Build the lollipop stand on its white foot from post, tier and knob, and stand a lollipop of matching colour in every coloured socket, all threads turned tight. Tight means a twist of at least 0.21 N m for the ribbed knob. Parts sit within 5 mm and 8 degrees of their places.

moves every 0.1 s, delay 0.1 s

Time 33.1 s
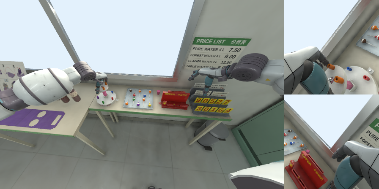C547 R592603365497600509470490595119t521486652i530630654m506630654e674532248 L421626391476597507474501404074t522506653i521378655m509446590e354568273

L500465500m500499501e497484502
L500467499e497487502
L500472500e498489502
L500482500
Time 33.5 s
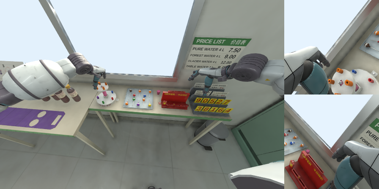C547 R592603365497600509470490595119t521486652i530630654m506630654e674532248 L421613390476597508474501404074t521506653i521378655m509445592e352562274

hold
L499500500
hold
hold
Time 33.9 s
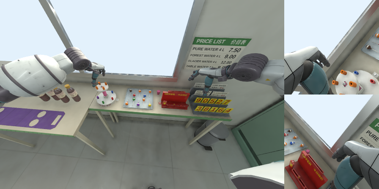C547 R592603365497600509470490595119t521486652i530630654m506630654e674532248 L421609390475597507474501404074t522506653i521378655m509445593e352560274

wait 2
Lt500501500i501499500m499500505
Lt500504500i504496500m498497525
Lt500506499i506494499m497472550
Lt500506499i507495499m498434552
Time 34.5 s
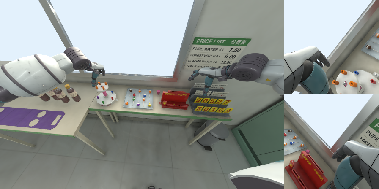C547 R592603365497600509470490595119t521486652i530630654m506630655e674532248 L421609391475597507474501404076t521508653i523376655m508446603e352560274

Lm499438532
Lm500461508
Lm500481500
Li500499500
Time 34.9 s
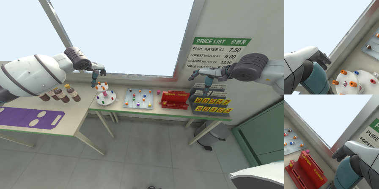C547 R592603365497600509470490595119t521486652i530630654m506630655e674532248 L421609391475597507474501404118t521513652i530371654m506380655e352560274

L501500500t500495501i500504501m500502500
L506502501500499499500t500491501i500509501m500509499
L513504502t500489501i500511501m500511500
L525508504500497498500t500489500i500510500m500510500
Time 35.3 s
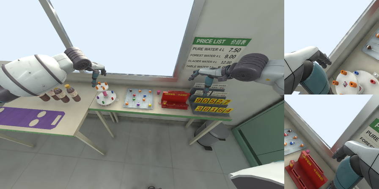C547 R592603365497600509470490595119t521486652i530630654m506630654e674532248 L422609391476597507474501403111t522508653i530376655m506377654e353561274

L536510506500496498500t500490500i500509500m500510500
L547513507500494497500t500490500i500510500m500511500e524511528
L554514508500493497500t500489500i500510500m500511500e530512532
L558515509500493497500t500489500i500511500m500511500e535515534
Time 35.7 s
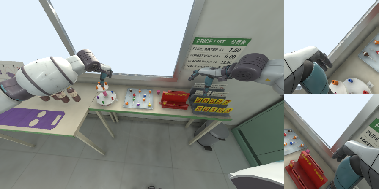C547 R592603365497600509470490595119t521486652i530630654m506630654e674532248 L436613393479598506480501402085t522495653i530389655m506390654e360565283

L559516509500493497500t500489500i500510500m500511500e539518533
L560518509501493496500t500490500i500511500m500511500e541518532
L560517509501493496500t500492500i500505500m500505500e543518530
L559517509500492496500t500498500i500505500m500503500e545518529
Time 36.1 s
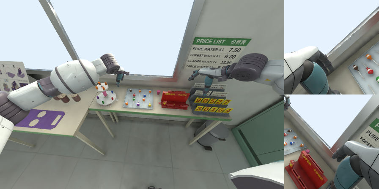C547 R592603365497600509470491595119t521486652i530630654m506630654e674532248 L460620397484599504490502400057t522481653i530403655m506405654e375572297

L560517508500492496500t500498500e548517527
L560517508501493496500t500499500e550516524
L560516508501493497500t500501500e551515522
L559517509501493497500t499500500i500501500e553514520
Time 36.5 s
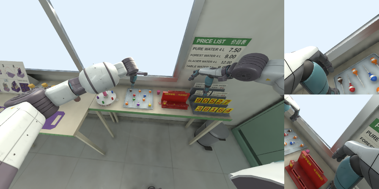C547 R592603365497600509470491595119t521486652i530630654m506630654e674532248 L485627400489599502502502400049t522477653i530408655m506408654e395578308

L560519508500493496500t500495500i500504500m500502500e555515517
L560517509500493496500t500498500i500500499m500501500e555513514
L559517508501492496500i500499500e557512512
L558517506501492496500m500499500e556510509
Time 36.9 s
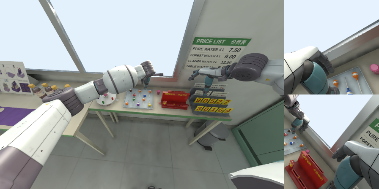C547 R592603365497600509470491595119t521486652i530630654m506630654e674532248 L510634404494600500512501401045t522475653i530410655m506409654e418584316

L556514506501493496500e554508506
L547513504501495497500e547506504
L537511503501496498500e537505502
L525507502501497498500e525500502
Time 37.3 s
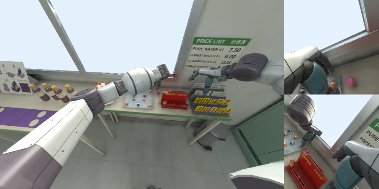C547 R592603365497600509470491595119t521486652i530630654m506630655e674532248 L533640406499600500522500403047t521476653i530408655m506408654e440588319

L517506501501498498500e516496502
L508502501501498499500e508495502
L503501500
L500501500500500500500
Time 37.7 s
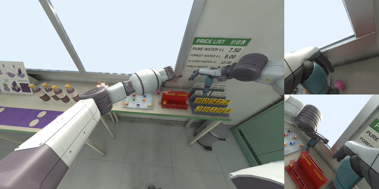C547 R592603365497600509470490595119t521486652i530630654m506630654e674532248 L542643407501600501526500403047t521476653i530408655m506408654e448587320

hold
L499500500
L499508501e499497502
L499518502e500494503
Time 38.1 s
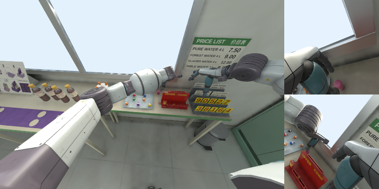C547 R592603365497600509470490595119t521486652i530630654m506630654e674532248 L542643407501600501526500403047t521476653i530408655m506408654e448587320

L499524503e502498501
L499524502t500499500i500502500m500501500e503504498
L499521500t500495500i500505500m500504500
L500516499i500506500m500505500
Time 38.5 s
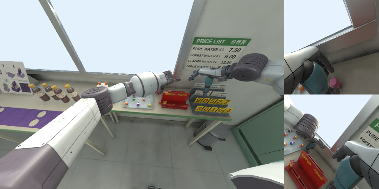C547 R592603365497600509470490595119t521486652i530630654m506630654e674532248 L541653408501600500526500403046t521475653i530410655m506409654e449586320

L500509500t500495500m500505500
Lt500499500m500501500
Lt500494499i500505499m500502500
Lt500499500i500502500m500502500
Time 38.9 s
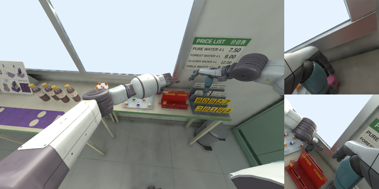C547 R592603365497600509470490595119t521486652i530630654m506630654e674532248 L541656408501600501526500403036t522470653i530415655m506413654e450588319

Lt500497500i500504500m500505500
Lt500497500i500504500m500505500
Lt500496500i500505500m500505500
Lt500496500m500505500
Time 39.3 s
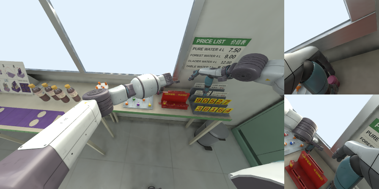C547 R592603365497600509470490595119t521486652i530630654m506630654e674532248 L541656408501600501526500403027t522466653i530420655m506419654e450588319

Lt500495499i500503499m500501499
Lt501489497i500507497m500501498
Lt501486496i500509497m500502498
Lm500503499
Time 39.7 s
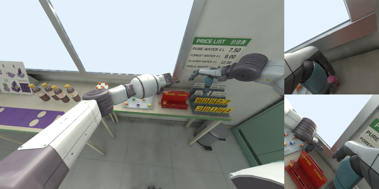C547 R592603365497600509470490595119t521486652i530630654m506630654e674532248 L541656408501600501526500403022t522464653i530421654m506421653e450588319

Lt501487496i500512497m500504499
Lt502486497
Lm500505499
Lt502486496m500504499
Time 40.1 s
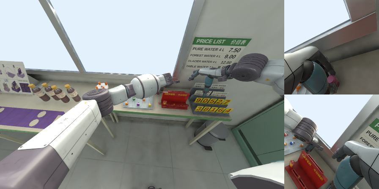C547 R592603365497600509470490595119t521486652i530630654m506630655e674532248 L541656408501600501526500403021t521463653i531422654m506422653e450588319

Lt502485496
L500494500t502481494i499514495m500505498
L500486500t502479494i499516495m500507498
L496480499
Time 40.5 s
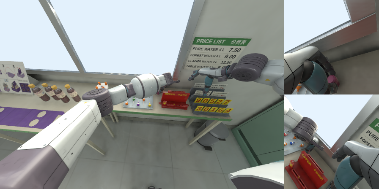C547 R592603365497600509470490595119t521486652i530630654m506630654e674532248 L541654408501600501526500403020t522463653i531422654m506422653e450588319

L491479498500499500500
L479480496499497500500e479491503
L467482495499496500500e469492502
L455482493499494500500t503478493i499516495m501506498e459494499
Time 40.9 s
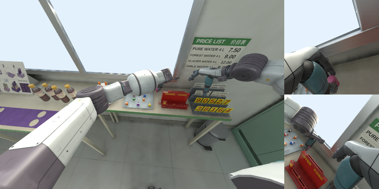C547 R592603365497600509470490595119t521486652i530630654m506630654e674532248 L535646407501600501529500404020t521463653i531422654m505423654e444585320

L446481491499493500500t503475492i499518494m501507498e452495495
L441478491499493500500e449493493
L440477490499493501500e449492491
L440478489499492501500e451492489
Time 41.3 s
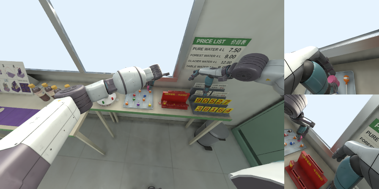C547 R592603365497600509470490595119t521486652i530630654m506630654e674532248 L513637403502600501537500407020t521463653i531422655m506423654e425582319

L440477489499492501500e452490487
L439476490499492500500e453489485
L439478490499492500500e455489483
L439478490499492500500e457489482
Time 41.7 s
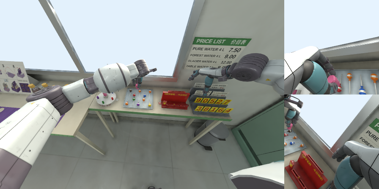C547 R592603365497600509470490595119t521486652i530630654m506630654e674532248 L489628398502600501548500412020t521463653i531422655m506423654e405579313

L440478490499493501500e458488481
L439478490499492501500e459488480
L439478491499492501500e461487478
L439479491499492500500e462487476
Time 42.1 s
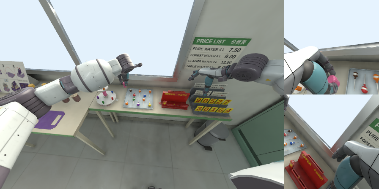C547 R592603365497600509470490595119t521486652i530630654m506630654e674532248 L464619394501600501557500418020t521463653i531422655m506423654e387574305

L439480492499492500500e464487475
L439484493499492500500e466489475
L441487496500493501500e470490475
L450493498500494501500e476493479
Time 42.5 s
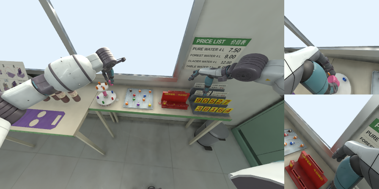C547 R592603365497600509470490595119t521486652i530630654m506630654e674532248 L439611391502600500566499425020t521463653i531422655m506423654e372569294

L460496501500496501500e482494483
L472500501500497500500
L481500501500497500500
L490501500
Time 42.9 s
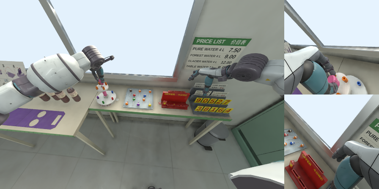C547 R592603365497600509470490595119t521486652i530630654m506630654e674532248 L423610391501600501570500429020t521463653i531422655m506423654e364567286

hold
L500500501501500501500t504475492
hold
hold
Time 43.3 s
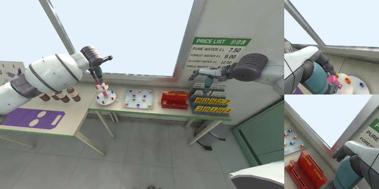C547 R592603365497600509470490595119t521486652i530630654m506630654e674532248 L421610391500600501571500429020t522463653i531422655m506423654e363567285

L500502500
L500504499
L500507499
L500507500
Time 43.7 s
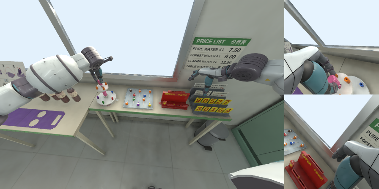C547 R592603365497600509470490595119t521486652i530630654m506630655e674532248 L421611391500600501571501429020t522463653i531422655m506423654e363568285

L500508500
L500508500
L500508500
L500507500
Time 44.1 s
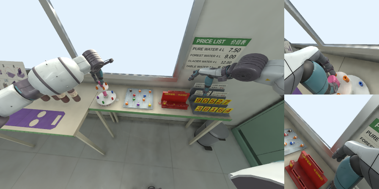C547 R592603365497600509470490595119t521486652i530630654m506630654e674532248 L421615391500600501571501429020t522463653i531422655m506423654e363569285

L500504500
hold
hold
L500501500499514499500t503481494i499514495m500505498e490494491
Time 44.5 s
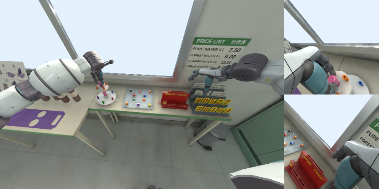C547 R592603365497600509470490595119t521486652i530630654m506630654e674532248 L421616391500600501571501429020t522463653i531422655m506423654e363570285

L500501500499529499500t501493499i499505499m500502500
L499501499499542499500t499499500i500501500m500500501
L500501498500549499500t499499500i500501500m500501500e475490469
L499501498501550499500m500501500e477482472
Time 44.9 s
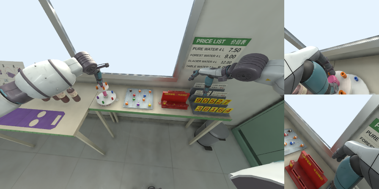C547 R592603365497600509470490595119t521486652i530630654m506630654e674532248 L422616391500600499534499406022t523465653i530421655m506423655e357567278

L500500499501548499500e480467481
L500500500500543498500e486459491
L499500500500538498500t499497499e492464497
L498499500500535498500i500502499m501501499
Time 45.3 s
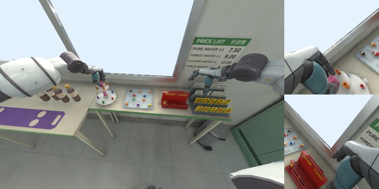C547 R592603365497600509470490595119t521486652i530630654m506630655e674532248 L422616390500600500470500405022t523465653i530421655m506423655e350556271

L499499499500534498500t499496499
L500500499500534498500i500503499
L499499500500534499500e508503513
L499499500500536499500i499502499
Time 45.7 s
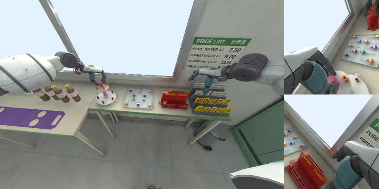C547 R592603365497600509470490595119t521486652i530630654m506630654e674532248 L422616390501600500429501429022t523465653i531422655m506422654e350553272

L500499500500539499500t499493499i499504499m500502499e517505524
L500499500499542499500
L500499500499547500500
L500501500499551500500
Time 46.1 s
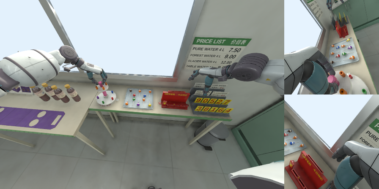C547 R592603365497600509470490595119t521486652i530630654m506630654e674532248 L421616390501600501402501478021t523464653i530421655m506422654e356555281

L500499501500553500500t499496499i500503499e543499546
L500499501499553501500
L500499501499546501500t499497499
L501500500499537501500e534493529
